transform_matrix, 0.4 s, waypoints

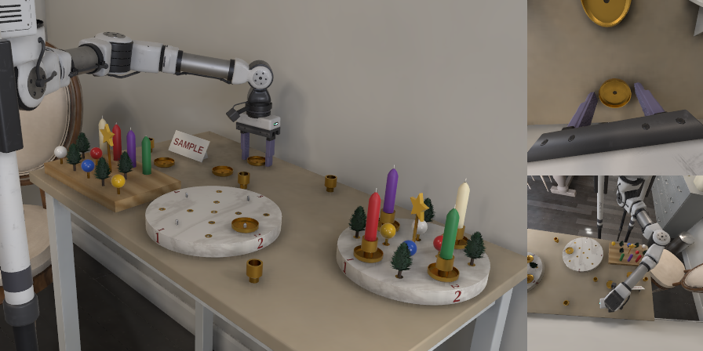R 842 -136 15, 1 -1 -100, 0 100 -1, 67. Base. Camera -397 -1040 575, 76 54 -37, 59 -80 5
matrix: -1.000 0.004 0.010 0.842 0.004 1.000 -0.009 -0.136 -0.010 -0.009 -1.000 0.015; gripper: 0.067
base: 0.000 0.000 0.000

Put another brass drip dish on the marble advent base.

gripper: 0.043
